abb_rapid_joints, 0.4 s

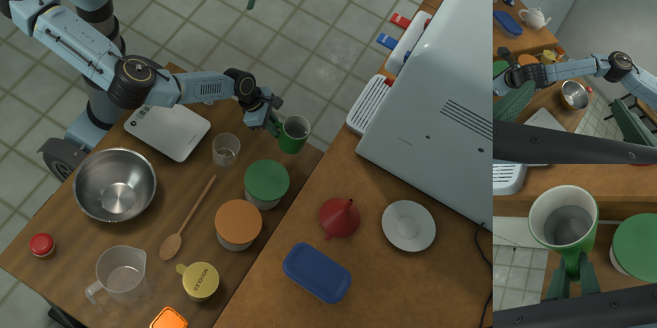R joints 79 7 -111 65 -128 43 65, 622 2 160, 58 17 -79, 29 -96 1, 14. L joints 36 23 -8 130 -98 86 15, 388 77 478, 27 -90 -35, -82 -40 40, 110. Torso joints 310. Camera 859 -812 1587, -16 42 -89, 84 53 10
T_ROB_R: MoveAbsJ [79.5,7.3,-110.6,64.6,-127.9,42.9,65.0], vmax, fine, tool0;
T_ROB_R: g_MoveTo 13.8;
T_ROB_L: MoveAbsJ [36.2,23.1,-7.9,130.2,-97.8,85.7,15.2], vmax, fine, tool0;
T_ROB_L: g_MoveTo 110.0;
Set_torso [309.9];

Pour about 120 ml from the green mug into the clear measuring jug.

T_ROB_R: MoveAbsJ [85.7,17.8,-110.6,81.9,-131.1,50.7,74.9], vmax, fine, tool0;
T_ROB_R: g_MoveTo 0.1;
T_ROB_L: MoveAbsJ [36.0,23.1,-8.0,130.3,-97.9,85.7,15.2], vmax, fine, tool0;
Set_torso [311.1];
